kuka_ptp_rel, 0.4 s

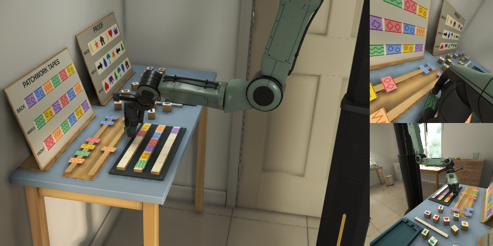R joints -9 5 86 -32 -65 70, 620 2 837, 16 7 -98, 64 -77 5, 20, tips 22 29 129, 23 83 131, 8 52 84, -13 50 75. Torso joints 772. Base. Camera -183 1212 1565, 40 -81 -43, -89 -45 3

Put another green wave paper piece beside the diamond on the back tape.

PTP_REL {A1 -5.24, A2 -0.53, A3 -0.58, A4 -4.87, A5 -12.61, A6 24.25}
GRIP(18.1)
